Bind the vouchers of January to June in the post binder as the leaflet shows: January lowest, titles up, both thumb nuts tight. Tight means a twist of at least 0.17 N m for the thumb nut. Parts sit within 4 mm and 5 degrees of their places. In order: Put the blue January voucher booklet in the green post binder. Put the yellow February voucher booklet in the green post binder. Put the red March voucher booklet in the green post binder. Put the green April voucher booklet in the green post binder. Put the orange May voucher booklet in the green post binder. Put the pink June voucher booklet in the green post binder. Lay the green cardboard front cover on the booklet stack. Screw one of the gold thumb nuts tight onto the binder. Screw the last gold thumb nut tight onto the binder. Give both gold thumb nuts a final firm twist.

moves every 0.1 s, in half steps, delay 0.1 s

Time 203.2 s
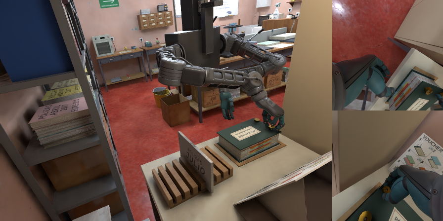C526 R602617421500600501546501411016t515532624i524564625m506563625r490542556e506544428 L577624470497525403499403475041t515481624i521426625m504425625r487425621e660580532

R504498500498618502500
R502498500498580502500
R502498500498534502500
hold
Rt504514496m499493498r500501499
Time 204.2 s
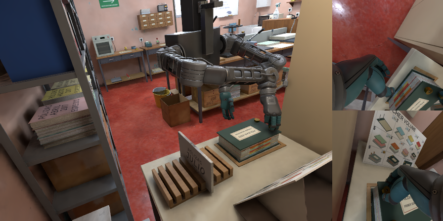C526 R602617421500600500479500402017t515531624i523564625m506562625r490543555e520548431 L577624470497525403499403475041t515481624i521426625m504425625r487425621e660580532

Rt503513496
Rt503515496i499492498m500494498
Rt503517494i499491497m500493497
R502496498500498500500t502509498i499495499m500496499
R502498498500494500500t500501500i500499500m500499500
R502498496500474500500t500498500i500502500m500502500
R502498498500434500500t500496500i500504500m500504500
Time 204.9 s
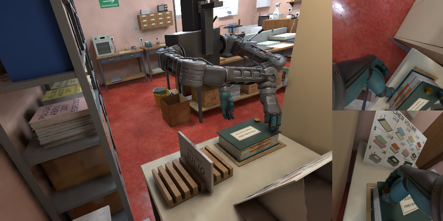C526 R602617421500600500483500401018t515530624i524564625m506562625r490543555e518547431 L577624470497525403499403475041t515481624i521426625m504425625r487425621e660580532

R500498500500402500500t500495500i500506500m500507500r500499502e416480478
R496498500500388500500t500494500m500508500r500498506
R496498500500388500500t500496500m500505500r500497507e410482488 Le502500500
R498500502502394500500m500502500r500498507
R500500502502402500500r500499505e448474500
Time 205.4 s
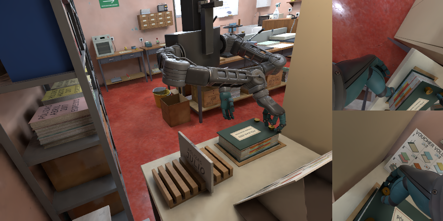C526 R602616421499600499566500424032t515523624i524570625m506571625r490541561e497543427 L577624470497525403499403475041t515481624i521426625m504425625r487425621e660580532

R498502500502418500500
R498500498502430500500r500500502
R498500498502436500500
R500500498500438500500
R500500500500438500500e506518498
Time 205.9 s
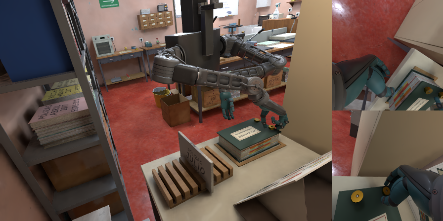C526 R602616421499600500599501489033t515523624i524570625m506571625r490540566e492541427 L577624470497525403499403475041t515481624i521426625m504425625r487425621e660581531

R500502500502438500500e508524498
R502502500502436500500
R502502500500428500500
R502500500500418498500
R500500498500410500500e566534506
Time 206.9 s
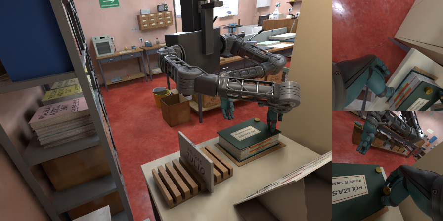C526 R602617421501600500519499598033t515523624i524570625m506571625r490540566e526556434 L577624470497525403499403475041t515481624i521426625m504425625r487425621e660580532

R502500500498404502500e610490558
R500498500498446504500
hold
hold
R498500496498500500500
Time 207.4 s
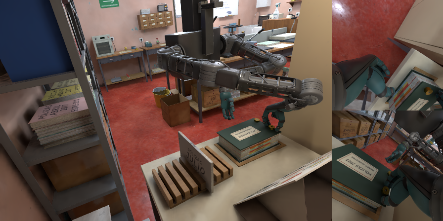C526 R603617421500600501465499594033t515523624i524570625m506571625r490540566e541554442 L577624470497525403499403475041t515481624i521426625m504425625r487425621e660580532

hold
hold
R500500500
Rt500503500i500497500m500497500
Rt500511500i500488500m500488500
R500502500498502500500t500511500
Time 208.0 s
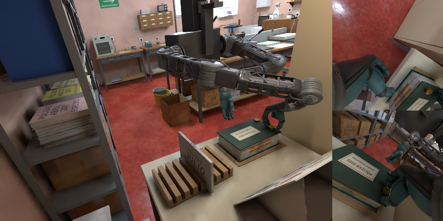C526 R603617421500600500465500594030t515524624i524569625m506570625r490540566e541554442 L577624470497525403499403475041t515481624i521426625m504425625r487425621e660580532

R500502498500504500500t500501500i500499500m500499500
R500500498500506500500t501505498i499498498m500500498r500500499
R500502498500512500500t502512496i498495497m500496497r500500497
R500500500500518500500t502518494i498491497m500492496
R500500500500548500500t501511497i499493498m500494498r500500497
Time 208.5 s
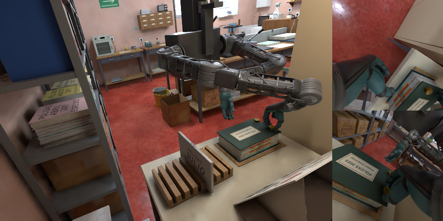C526 R603617420500600500472500596018t515531623i524564625m506564625r490540564e538555440 L577624470497525403499403475041t515481624i521426625m504425625r487425621e660580532

R500500500498584500500r500500497e408500450
R498498500498606498500t501511497m500494498
R498498500500610498500t501513496i499492498m499493498r500500497
R500498500502610498500t502515495m499492497r500501497e376492468
R500498500500610498500t503516495i498491498m499491497
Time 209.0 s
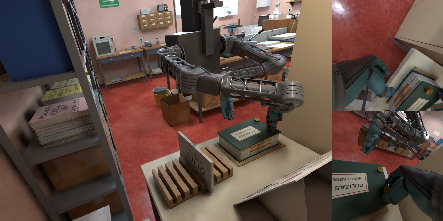C526 R602617420499600499549501587017t514531623i524563625m506564625r490540560e510554429 L577624470497525403499403475041t515481624i521426625m504425625r487425621e660580532

R500498500500600498500t503517494r500501498e408468486
R500498502500588496500i498490497r500501498e432454492
R500500502500580498500
R500500500500570498500e474442500
R500500500500562500500t503517495i498491497r500501499
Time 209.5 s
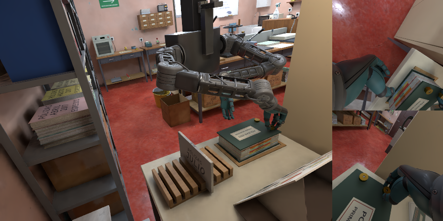C526 R602617421499600500597501522016t514532623i524562625m505562624r490542556e494543427 L577624470497525403499403475041t515481624i521426625m504425625r487425621e660580532

R500500502500558500500
R500500502500558500500e502464504
R500500502500560500500e498500500
R500500502500562500500e492536496
R500500500500564498500e498546496
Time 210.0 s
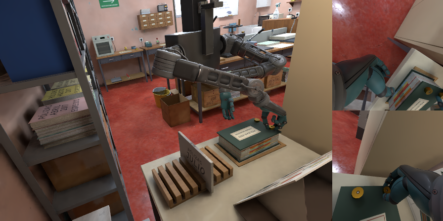C526 R602617421499600500595501470015t513532624i524562625m505563625r490543556e494538427 L577624470497525403499403475041t515481624i521426625m504425625r487425621e660580532

R502498500500574498500
R502498500500588500500t505517494
R502498500500600500500
R502498500500608500500e582512508
R502498498500612500500
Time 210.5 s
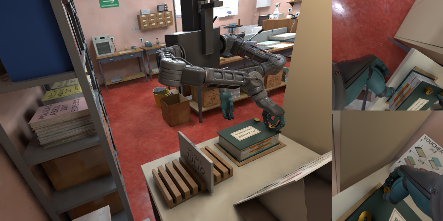C526 R602617421500600501549500413015t514532624i524562625m505563625r490543556e505545428 L577624470497525403499403475041t515481624i521426625m504425625r487425621e660580532

R502498498498612500500e596514520
R502498498498592502500
R502498500500550502500
hold
R500498498
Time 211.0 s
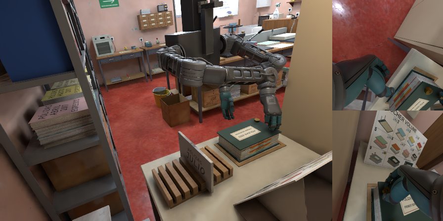C526 R602617421500600500479500402015t514532623i524562625m505563625r490543556e520548431 L577624470497525403499403475041t515481624i521426625m504425625r487425621e660580532

hold
R500498498500498502500t503510497i499494498m500496498
R500498498500494500500t500501500i500499500m500499500
R500498498500474500500t500498500i500502500m500502500
R500498498500434500500t500496500i500504500m500504500
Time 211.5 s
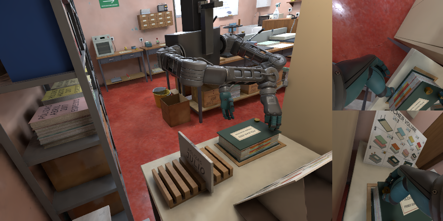C526 R602617421500600500483500401018t514530624i525563625m505563625r490543556e518547431 L577624470497525403499403475041t515481624i521426625m504425625r487425621e660580532

R500498498500402500500t500494500i500508500m500507500r500499502e418480478
R496498500500390500500t501494500i500507500m501506500r500499505
R496500500500388500500i499504500r500497506e410482488 Le500502500
R498500502502390500500t501498500r500498506
R500500502502398500500r500499505e446474500
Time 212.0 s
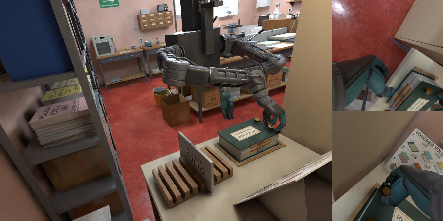C526 R602617421499600499565500424032t515523624i524570625m506570625r490541561e497543427 L577624470497525403499403475041t515481624i521426625m504425625r487425621e660580532

R500500500502414500500r500500504 Le498500498
R500498498502428500500
R500498498502436500500
R500504498502438500500
R500500500500438498500
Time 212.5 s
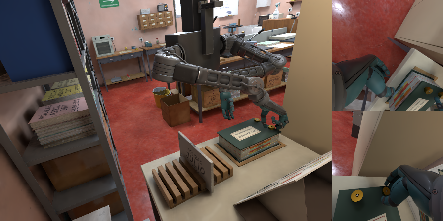C526 R602617421499600500599501485033t515523624i524570625m506571625r490540566e493540427 L577624470497525403499403475041t515481624i521426625m504425625r487425621e660580532

R500500500500438498500e506536496
R500500500500434500500
R502500500500426500500
R502502500502420500500
R502500498502410500500e568530508
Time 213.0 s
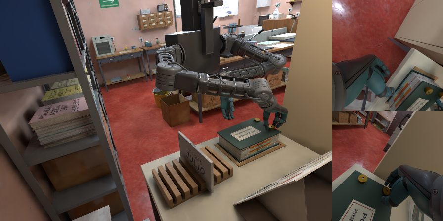C526 R602616421499600500586500551033t515523624i524570625m506571625r490540566e499551427 L577624470497525403499403475041t515481624i521426625m504425625r487425621e660580532

R502502498500398500500
R502500498498390500500
R502502500500388500500e624508536
R502502502500388502500
R502502500498388502500
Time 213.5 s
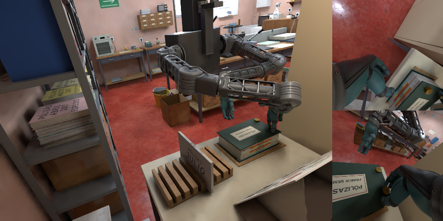C526 R602617421501600501517499599033t515523624i524570625m506571625r490540566e527555435 L577624470497525403499403475041t515481624i521426625m504425625r487425621e660580532

R502502500498412502500
R500500500498456502500
L498500500
R496500496496498502500
hold
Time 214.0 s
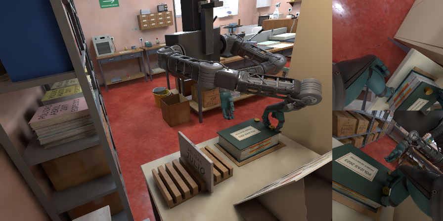C526 R602617421500600501468499595033t515523624i524570625m506571625r490540566e539555441 L577624470497525403499403475041t515481624i521426625m504425625r487425621e660580532

hold
R502500500
Rt500505500i500495500m500495500
R500500500500502500500t500511500i500489500m500489500
R500500500i500489500m500489500
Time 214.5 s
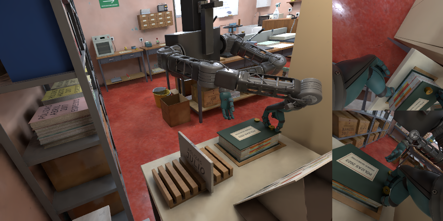C526 R603617421500600500468500595028t515525624i524568625m506568625r490540566e540555441 L577624470497525403499403475041t515481624i521426625m504425625r487425621e660580532

R500500500500504500500t500501500i500499500m500499500
R500500498500508500500t501504498i499498498m500501498r500500499
R500500498500512500500t502512495i498495497m500497497r500500497e494494492
R500500498500524500500t502517494i498491497m500494497
R500500498500560500500t502515495r500500497
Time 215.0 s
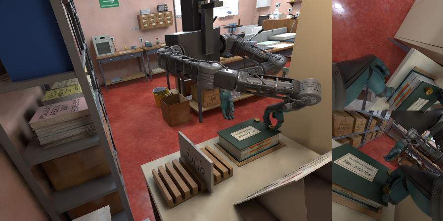C526 R603617421500600500475500597017t515531623i523564625m506563624r490540564e537554440 L577624470497525403499403475041t515481624i521426625m504425625r487425621e660580532

R498500500498600500500t502512497r500500497e384500444
R496498500498620500500t501510498i499492498m500496499
R496498500500622498500t502512497r500500497e362494456
R498500500500618496500t503514496i499491498m499494499r500501497
R498500502500612496500t503515495m499493498e394466482
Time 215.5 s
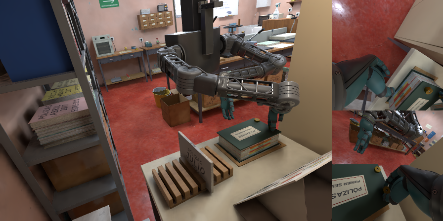C526 R602617420498600499562502579016t514532623i523564625m507562624r490540560e506553428 L577624470497525403499403475041t515481624i521426625m504425625r487425621e660580532

R498500502500596496500t503517495i499489497m499492497r500501498
R500500502502578498500r500501498e454450496
R500500502500568498500
R500500502500564500500
R500500502500562500500t505518494r500501499e502440504
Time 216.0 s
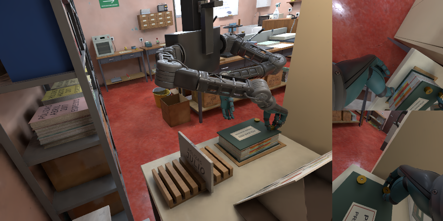C526 R602617420500600500599500513015t513532624i524562625m505561624r490542556e494541427 L577624470497525403499403475041t515481624i521426625m504425625r487425621e660580532

R500500502500558500500e506454504
R500500504498556500500e500486502
R500500504498556500500e496524498
R500500504498564500500e496548496
R502500502498578500500
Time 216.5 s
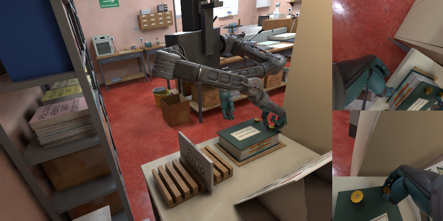C526 R602617421500600501592500461015t513532624i524563625m505562624r490543556e494540427 L577624470497525403499403475041t515481624i521426625m504425625r487425621e660580532

R502500502498588500500
R502500500498600500500e568510504
R504500500498614500500
R504498500498622502500e606516516
R504498500498622502500
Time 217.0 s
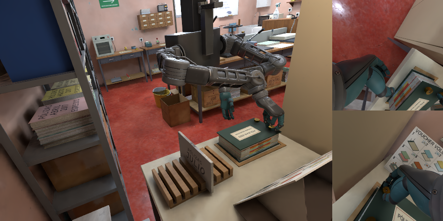C526 R602617421500600501528501404015t514532624i524563625m505561624r490543556e511545429 L577624470497525403499403475041t515481624i521426625m504425625r487425621e660580531

R504498500498584502500
R502498500498538502500t506518494
R502498498
hold
Rt504513496i498492497m500495498
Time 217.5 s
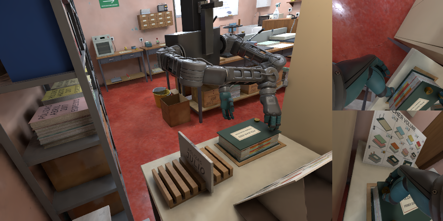C526 R602617421500600500479500402015t514532624i524563625m505561624r490543556e520548431 L577624470497525403499403475041t515481624i521426625m504425625r487425621e660580532

R502498498498496500500t502505499i499497499m500498499
R502500498500490500500t500499500i500501500m500501500
R502498498500456500500t500497500i500503500m500503500e470482490
R502498498500416500500t500496500i500505500m500505500
R500498498500392500500t501494500i500507500m500507500r500499504e410480480
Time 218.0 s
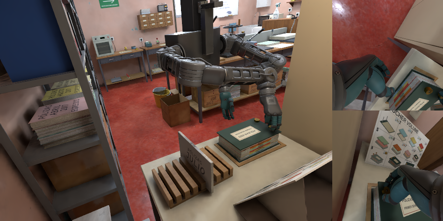C526 R603617421500600500500500400021t514529624i524565625m505564624r490543556e513545429 L577624470497525403499403475041t515481624i521426625m504425625r487425621e660580532

R496500500500388502500t501495500i500505500m501507501r500498506
R498498500500392500500m501504501r500498508e416486492
R498500500500400500500e434482496
R500498500502410500500r500500504e456474500 Le498502498
R500500498502422500500
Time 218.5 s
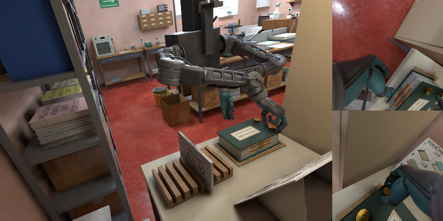C526 R602616421499600500586501449032t515523624i524571625m506571625r490540564e495540427 L577624470497525403499403475041t515481624i521426625m504425625r487425621e660579532

R500502496502432500500r500500502
R500498498500436500500
R500500498500438500500
R500500498500438500500e504520498 Le500500500
R500500498502438498500
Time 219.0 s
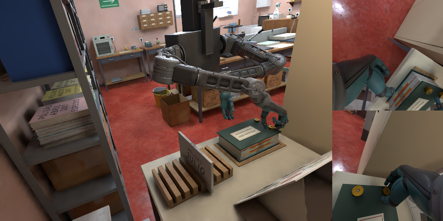C526 R602616421499600500600501499033t515523624i524571625m506571625r490540566e493542427 L577624470497525403499403475041t515481624i521426625m504425625r487425621e660580532

R500500500502436500500
R500502500500426500500e532546502
R502500500500414500500
R502502500500404500500
R502502500500394500500e600524516
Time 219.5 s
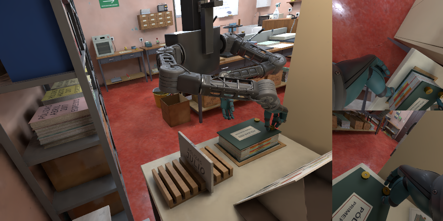C526 R602616421499600500579501561033t515523624i524571625m506571625r490540566e504553428 L577624470497525403499403475041t515481624i521426625m504425625r487425621e660580532

R502502500500388500500
R504502498500386500500e632502540
R502502500500386502500
R502502500498386502500
R500502500498414502500
